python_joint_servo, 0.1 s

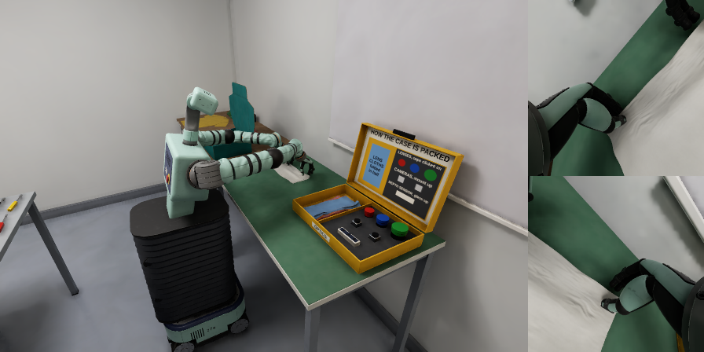R joints 104 16 -90 42 -126 68 -138, 709 17 823, -6 1 -100, 100 -4 -6, 25, tips 13 21 105, 18 58 106, 4 59 106. L joints 78 49 -59 78 70 -75 71, 694 195 814, 0 1 -100, -100 0 0, 0, tips 14 -35 103, 17 -47 104, 4 -48 104. Torso joints 154. Base. Camera -69 -1199 1556, 34 82 -46, 91 -41 -4
right.servo_j([1.815, 0.280, -1.567, 0.741, -2.208, 1.189, -2.414])
right.gripper.move(0.025)
right.move_thumb(0.013, 0.021, 0.105)
right.move_index(0.018, 0.058, 0.106)
right.move_middle(0.004, 0.059, 0.106)
left.servo_j([1.359, 0.854, -1.024, 1.359, 1.225, -1.307, 1.235])
left.gripper.move(0.000)
left.move_thumb(0.014, -0.035, 0.103)
left.move_index(0.017, -0.047, 0.104)
left.move_middle(0.004, -0.048, 0.104)
torso.move(0.154)
base.move(0.000, 0.000, 0.000)

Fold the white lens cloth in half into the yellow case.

right.servo_j([1.803, 0.270, -1.571, 0.730, -2.215, 1.173, -2.403])
right.move_thumb(0.013, 0.020, 0.105)
left.servo_j([1.358, 0.854, -1.024, 1.358, 1.225, -1.306, 1.234])
left.move_thumb(0.014, -0.039, 0.101)
left.move_index(0.017, -0.044, 0.103)
